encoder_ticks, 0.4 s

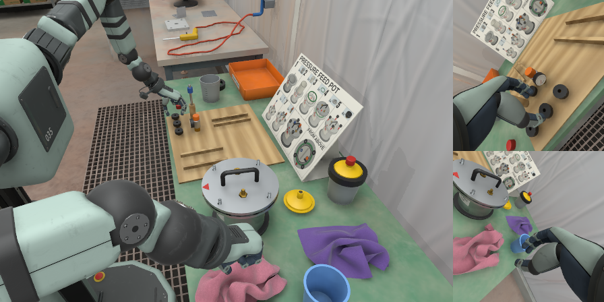R joints 151 70 27 118 42 -3 -71, 469 -312 260, 0 0 -100, 91 42 0, 22, tips 13 22 105, 20 56 105, 5 56 105, -8 34 56. L joints 137 55 -39 111 -31 12 -67, 350 472 82, -1 0 -100, -100 1 1, 44, tips 13 -11 104, 20 -67 105, 5 -68 106, -9 -34 56. Torso joints 811. Camera 427 -577 719, 9 77 -63, 99 -14 -3
3765,2841,2350,3386,2527,2014,1240,22,13,22,105,20,56,105,5,56,105,-8,34,56,3607,2678,1602,3314,1691,2186,1287,44,13,-11,104,20,-67,105,5,-68,106,-9,-34,56,811

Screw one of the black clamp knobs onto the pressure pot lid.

3765,2841,2350,3386,2526,2014,1240,22,13,21,105,20,56,105,5,56,105,-9,34,56,3564,2730,1652,3283,1708,2197,1266,44,13,-11,104,20,-67,105,5,-68,105,-8,-34,55,811
